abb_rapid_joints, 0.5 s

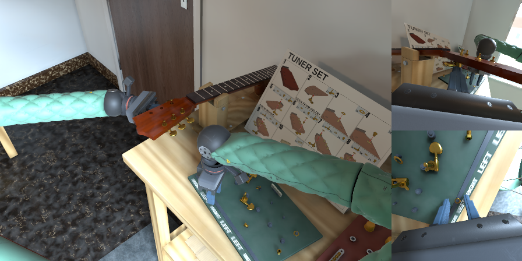R joints 105 36 -108 120 -83 78 -12, 630 -59 851, -3 -3 -100, -100 -5 3, 34. L joints 81 59 -92 105 16 44 -113, 762 155 973, 6 -98 17, -100 -6 0, 0. Torso joints 518. Base. Camera 73 -295 1719, 62 33 -71, 46 -89 -1
T_ROB_R: MoveAbsJ [105.0,35.6,-108.0,119.7,-83.0,78.2,-11.7], vmax, fine, tool0;
T_ROB_R: g_MoveTo 33.7;
T_ROB_L: MoveAbsJ [80.8,59.3,-91.7,104.9,15.8,44.2,-112.6], vmax, fine, tool0;
T_ROB_L: g_MoveTo 0.0;
Set_torso [517.7];
Set_base [0.0,0.0,0.0];

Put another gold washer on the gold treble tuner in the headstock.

T_ROB_R: MoveAbsJ [106.0,35.9,-108.9,120.5,-83.5,75.4,25.0], vmax, fine, tool0;
T_ROB_L: MoveAbsJ [80.4,59.2,-91.2,104.9,16.5,44.3,-113.1], vmax, fine, tool0;
